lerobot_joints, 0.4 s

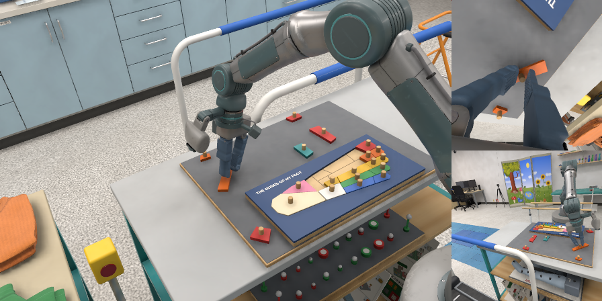R joints -14 40 85 16 57 -11, 623 203 843, -6 23 -97, -26 94 24, 17. Torso joints 54. Base. Camera -133 571 1508, 73 -36 -58, -51 -85 -11
{"j1.pos": -13.5, "j2.pos": 39.9, "j3.pos": 84.6, "j4.pos": 16.4, "j5.pos": 56.7, "j6.pos": -11.2, "grip.pos": 19, "t1.pos": 54.2, "forward.pos": 0.0, "left.pos": 0.0, "turn_left.pos": 0.0}

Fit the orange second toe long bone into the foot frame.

{"j1.pos": -13.5, "j2.pos": 40.4, "j3.pos": 85.2, "j4.pos": 16.6, "j5.pos": 55.7, "j6.pos": -11.6, "grip.pos": 11, "t1.pos": 54.2, "forward.pos": 0.1, "left.pos": -0.1, "turn_left.pos": 0.0}
